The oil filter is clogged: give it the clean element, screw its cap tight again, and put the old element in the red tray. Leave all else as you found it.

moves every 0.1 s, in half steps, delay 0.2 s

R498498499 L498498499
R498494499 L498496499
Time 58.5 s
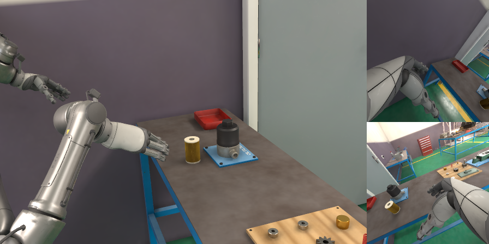C520 R467606492513565575596512473104t509490633i525612635m507613635r489613631e412621394 L379596592575565489496488401104t509510633i525388635m506387635r489387631e283515614

R496486499e502488501 L496488499e500490500
R496474499e500478500 L496476499e502478501
R496464499e499466502 L496464499e502466501
R498454499e504458501 L496454499e500460500
R498446499e508450500 L498446499e496454499
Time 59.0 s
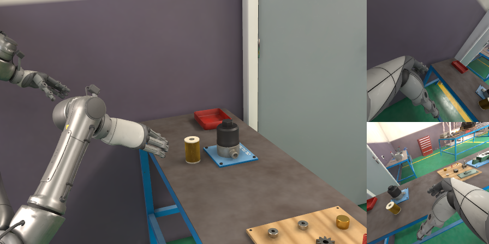C520 R467601492513565575596512473104t509490633i525612635m507613635r489613631e412616394 L379591592575565489496488401104t509510633i525388635m506387635r489387631e283510614

R498446499e508452500 L498448499e496454499
R496454499e504458501 L496454499e500458500
R498458499e500460500 L496458499e502458501
R498456499e500458500 L498458499e502458501
R496454499e502456501 L498456499e502458501
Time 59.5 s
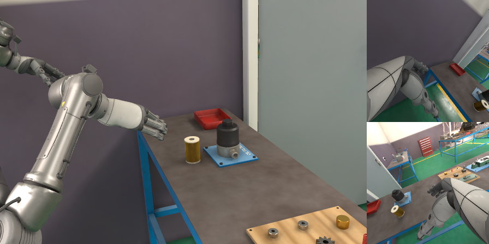C520 R467589492513565575596512473104t509490633i525612635m507613635r489613631e413604394 L379578592575565489496488401104t509510633i525388635m506387635r489387631e282498613

R496458499e500460500 L496458499e502460501
R496458499e500460500 L496458499e500460500
R498458499e500460500 L496460499e502462501
R498456499e501460502 L498458499e502460501
R498458499e499460502 L498458499e502460501
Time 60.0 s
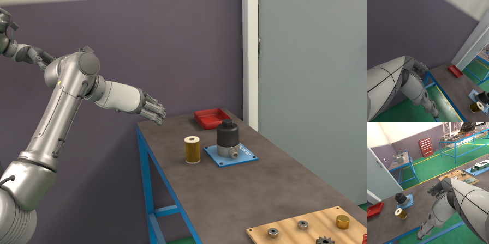C520 R467577492513565575596512473104t509490633i525612635m507613635r489613631e413593394 L379567592575565489496488401104t509510633i525388635m506387635r489387631e282487613

R496458499e500460500 L498458499e502460501
R496460499e500460500 L496460499e502462501
R496458499e502462501 L496460499e500462500
R498458499e501462502 L496460501e500462500
R498456499e501460502 L496458501e500460500
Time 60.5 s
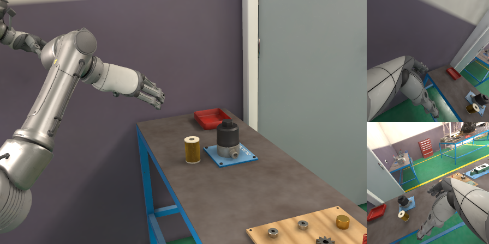C520 R467567492513565575596512473104t509490633i525612635m507613635r489613631e413582394 L379557592575565489496488401104t509510633i525388635m506387635r489387631e282476613

R496460499e498460501 L496460499e504460501
R496468499e492466500 L496468499e509466505
R496480499e492478500 L498480499e509478505
L498490499
hold
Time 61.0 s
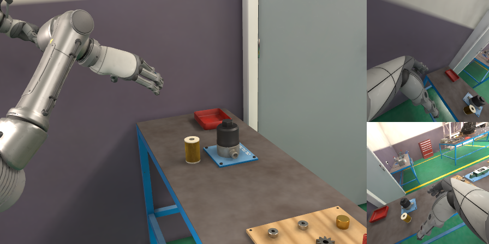C520 R468558492513565575596512473104t509490633i525612635m507613635r489613631e412573394 L379548592575565489496488401104t509510633i525388635m506387635r489387631e283467614

hold
hold
hold
B501499500
L496498499 B505496498
R498496499 B511489495
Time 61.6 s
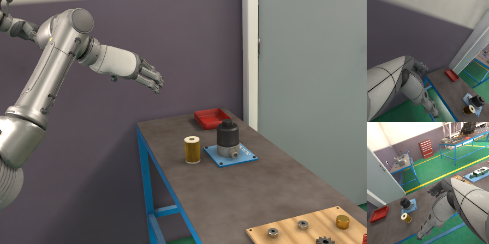C520 R467558492513565575596512473104t509490633i525612635m507613635r489613631e412573394 L379548592575565489496488401104t509510633i525388635m506387635r489387631e283467614

B519481492
B527473489
R508504500 B534467485
B539461483
B543457482
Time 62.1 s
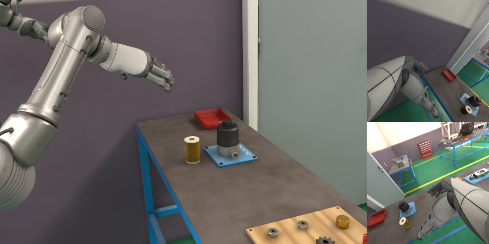C520 R480558490515565574595512471104t509490633i525612635m507613635r489613631e425573394 L394548593575565487493488401104t509510633i525388635m506387635r489387631e303467618

B547454480
B548453479
B548452479
B547453480
B545455480
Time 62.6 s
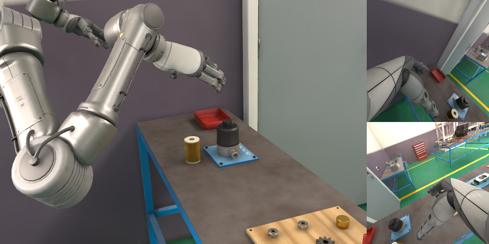C520 R514558485520565573592512464104t509490633i525612635m507613635r489613631e451573393 L436548593573565481486488402104t509510633i525388635m506387635r489387631e347467625

B542459482
B537463484
B532469486
B524476489
B517483493
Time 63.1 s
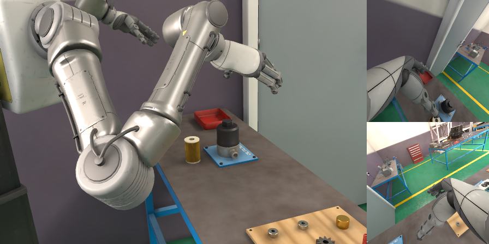C520 R547558477525565571590512457104t509490633i525612635m507613635r489613631e474573390 L477548591572565476479488403104t509510633i525388635m506387635r489387631e385467629

B509491496
hold
hold
hold
hold
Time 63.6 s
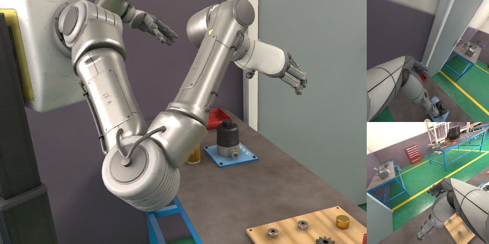C520 R552558475526565571589512456104t509490633i525612635m507613635r489613631e479573389 L484548590572565475477488403104t509510633i525388635m506387635r489387631e393467629

hold
hold
hold
hold
R495498503508500502500t500501500i500499500m500498500r500498500 L496502505496498505500t500498501i500502501m500502500r500502500
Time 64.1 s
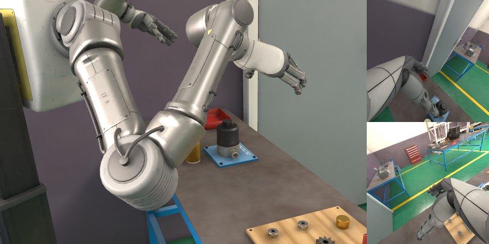C520 R553558475526565571589512456104t509490633i525612635m507613635r489613631e480573390 L484548590571565475477488403104t509510633i525388635m506387635r489387631e394467629

R497504503519498508500t500505501i500497501 L502508509490496512500t501495501i500505501m500505500r500505500
R498510506533496516500t500518504i500490503m500494501 L506514516482492520500i500504500m500505500r500505500
R497514510545494524500t500499500i500499500m500499500 L506518523474488526500
R496516513556494531500t499495499i500502499m500501500 L507522527466484532500
R495518517560494536500e470572554 L510526530459482534500i500496498m500501500r500501500
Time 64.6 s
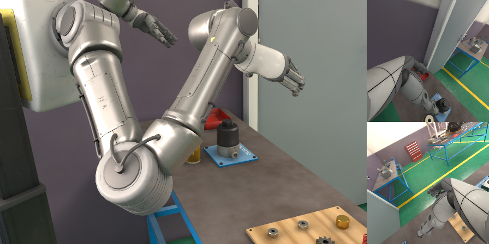C520 R552559477520554582588527461091t510500636i525606637m506609636r489611631e475581393 L485550592566570472484476404095t509505634i525396637m506392635r489392631e392467630

R494518519559492540500 L512528531455480533500i500492498
R496520520559490542500i500501500 L509530532456478531500t500487502i500499500m500504500
R496520520557490546500 L510530530456476529500t500500499i501494498m500501500
R496520520555490547500 L509530526457472527500t500502499i500500499m500499500
R496518522553488549500e497544560 L508530521457470527500i500499499
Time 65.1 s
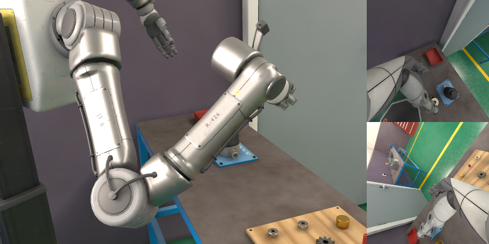C520 R551563482502507600572569494103t509492634i525611635m507611636r489611631e468597407 L488558599551573455513442420089t510499635i524393637m506395635r489393631e393478636

R496518522550486550500e502540559 L509530519457468525500i500498499
R495518524548484551500e502534557 L509530519460464524500t500501500
R493518525545482553500e501530554 L508530517464460523500i501495498
R493516525543482552500 L506528514467458522500t500497500i500494498m500501500
R495518526543482552500 L505526512469456522500t501479502i500502501m500506501
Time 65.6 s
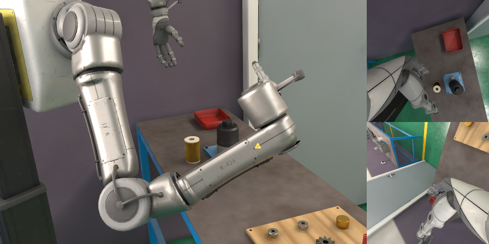C520 R551566488498460591532587539103t509492634i525611635m507611636r489611631e467607422 L491566605549566443549425456093t510504634i524397637m506393635r489393631e398492639

R494516527543482554500 L505524512472454523500t500501500i500492498m500499500
R494516527541482553500 L505524512477452522500i501495498m500498500
R494514529538482555500 L505524510479450523500i500497498e513522500
R494514529538482555500 L506522508479448521500t499501500i500501500m500501500e515518498
R494514529538482557500 L504520507482448520500t500501500i500501500m500500499e508518500
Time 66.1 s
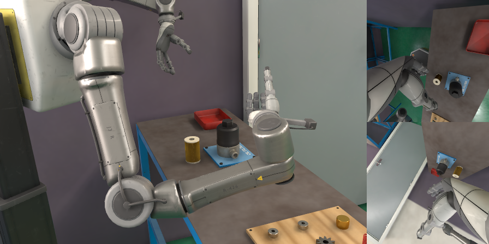C520 R550570495516428568477564573103t509492634i525611635m507611636r489611631e465614436 L494574609560563451575435507094t510503634i525393636m506393636r489393631e402501640

R493514531535482558500e474510524 L502520507486448521500m500499500
R491510533531484557500e472500490 L504518507488446521500m500499500
R491512531529486558500e469496478 L505518506488444521500
R491514533526486560500e468498480 L503518505488444519500
R490514535524488561500e470494475 L503516505489444518500
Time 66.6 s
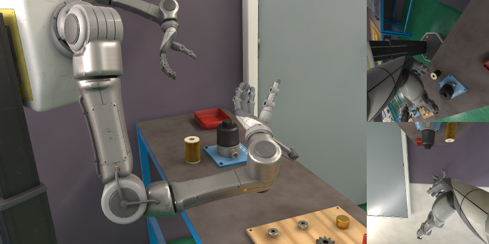C520 R551574503548426548443516581103t509492633i525611635m507611636r489611631e457616440 L497580612565571474571454553095t510504634i525394636m506393635r489393631e403504640

R489514538519490562500e469494477 L504516507491444516500
R489512538515490565500e471494479 L504514507491442516500
R488512540510490565500e473494484 L502514507491442516500
R488514542504490566500 L502514507490442514500
R489514545500492565500 L504514509490440512500
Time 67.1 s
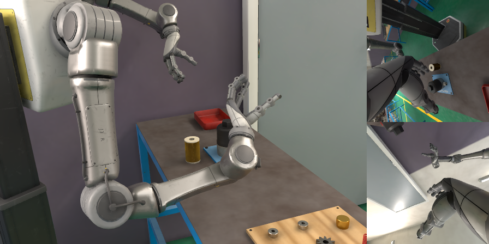C520 R550578512576453544440470574103t509492633i525611635m507611636r489611631e448614434 L498585614561579498543469585095t510504634i525394636m506393635r489393631e402503640

R489514547496492565500 L503514511491440510500
R487512550492492564500 L503514511491440510500
R487514550488492563500 L503514511491440508500
R486516554483492564500 L503512511490438505500
R486518556482494563500 L502512513490438505500
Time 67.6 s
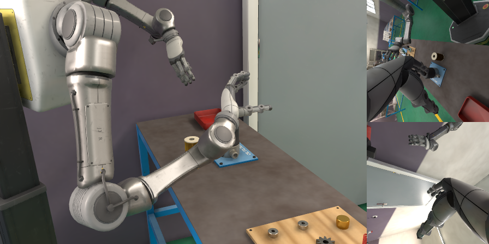C520 R548585526587505550463441571103t509492633i525611635m507611636r489611631e453610425 L499590618546586521493479598095t510504634i525394636m506393635r489393631e402500640

R485518560480496563500 L501514517489438503500
R485520564477498564500 L499514516489440501500
R484522570475502564500 L499514518490438497500
R481524572473506563500e639464565 L498514520491438495500
R478528575471510563500e618480597 L498514522492438493500
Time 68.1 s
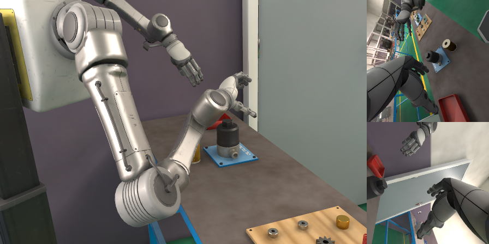C520 R544594542565561546497441581103t509492633i525611635m507611636r489611631e489598420 L499594623526591533441487580095t510504634i525394636m506393635r489393631e404494638

R475530578469514562500 L498512522492440491500
R472532581471522558500 L496512520494446492500
R471534585469528556500 L494510519494454492500
R469538587468534551500 L494508513496468493500
R470540583470542545500 L496504507499480496500
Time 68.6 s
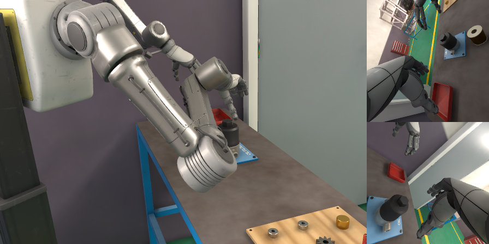C520 R537605562524595520535472589103t509492633i525611635m507611636r489611631e511597452 L499598629512592536408497539095t510504634i525394636m506393635r489393631e408489634

R478544554481560528500 L495500503501490498500
R492550521493576508500 L498496499
R500560500500584500500e429540557
R503564497501584498500e432532553
R505562497499578496500e438524555
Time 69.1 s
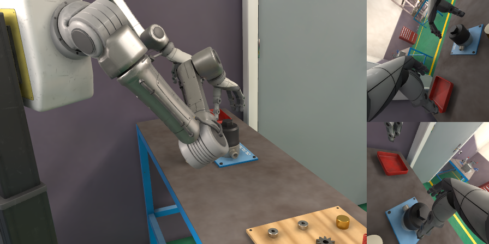C520 R531618576499600500580501560103t509492633i525611635m507611636r489611631e502605481 L498599631510593536403500526095t510504634i525394636m506393635r489393631e410489633

R504556499499570496500e445516553
R503540497499550498500e462508539
R502524494499530498500e478504525
R502510494501516498500e490502514
R501502496501506498500
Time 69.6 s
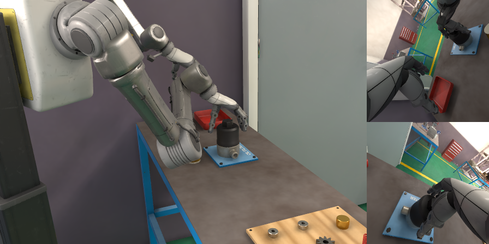C520 R532632576499600500600501503103t509492633i525611635m507611636r489611631e490609493 L498599631510593537403500526095t510504634i525394636m506393635r489393631e410489633

hold
hold
hold
hold
R499498496
R497498495 L497496495
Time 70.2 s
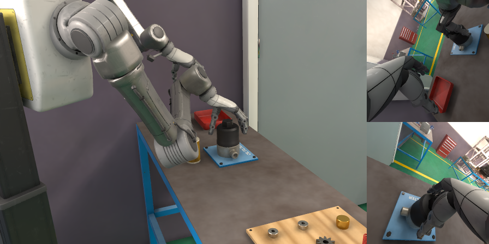C520 R532632576500600500600500500103t509492633i525611635m507611636r489611631e489609493 L498599631510593537403500526095t510504634i525394636m506393635r489393631e410489633

hold
hold
hold
R499498498500496500500t501504500i500496500m500497500r500497500
R499496498500494500500t501507500i500493500m500494500r500493500
R499498496500496500500t502510500i500491500m500491500r500490500
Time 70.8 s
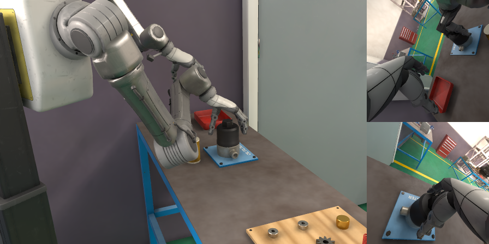C520 R532632575500600500600500501101t509493634i525609636m507610636r489610631e489609492 L498599631510593537403500526095t510504634i525394636m506393635r489393631e410489633

R499498498500498500500t502510500i500491500m500490500r500490500
R499498498t502510500i500490500m500489500r500490500
Rt502510500i500490500m500499500r500490500
Rt500502500i500501500r500497500
Rt501518500i499493501m500496500r500498500
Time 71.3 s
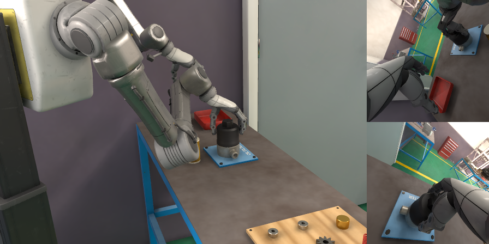C520 R532632575500600500600500503077t511505634i525597635m506600636r489596631e489609492 L498599631510593537403500526095t510504634i525394636m506393635r489393631e410489633

Rt502534496i499483500m500489499r500496500
Rt504545491i498475498m500485498r500494500
Rt503544491i498475498r500493500
Rt503544491i498474498m500484499
R501498498500494500500t503544491
R499498498500484500500t503544491
